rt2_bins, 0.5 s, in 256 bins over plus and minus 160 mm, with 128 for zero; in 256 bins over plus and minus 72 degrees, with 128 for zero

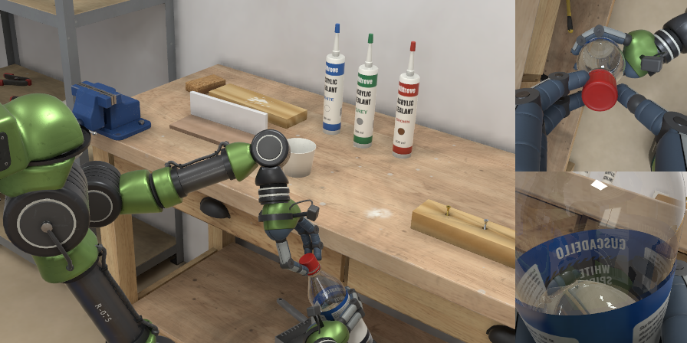R 654 -383 790, 93 30 21, 19 -89 42, 16, tips 0 -21 142, 12 12 142, -12 12 142. L 572 -346 902, 31 -36 -88, -95 -20 -25, 23, tips 0 21 145, 12 -20 146, -12 -20 146. Camera -486 -1090 1772, 68 56 -46, 64 -77 1

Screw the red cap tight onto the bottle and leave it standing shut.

0 128 128 128 128 128 128 253 128 128 128 128 128 128 128 128 128 129 129 127 168 111 39 237 128 128 128 128 128 128 128 128 128
